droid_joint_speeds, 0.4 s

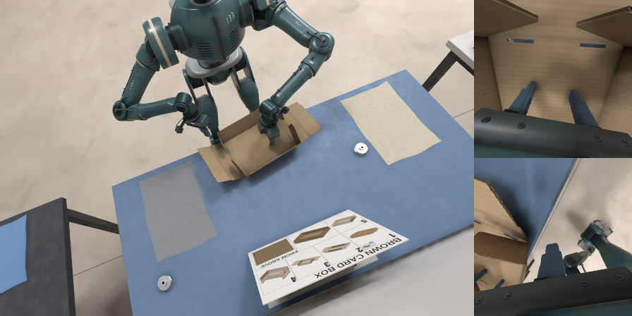R joints 20 54 -36 139 -127 93 112, 324 -191 826, 21 17 -96, -75 -61 -27, 0. L joints 83 22 -101 92 82 -76 -20, 452 56 795, 0 -1 -100, 100 -4 0, 59. Torso joints 344. Base. Camera 945 -194 1776, -43 7 -90, 40 91 -11

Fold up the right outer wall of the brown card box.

[0.15, -0.12, -0.06, -0.05, 0.08, 0.25, 0.05, 1.00, 0.00, 0.00, 0.00, 0.00, 0.00, 0.00, 0.00, 0.46, 0.000, 0.000, 0.000, 0.000]
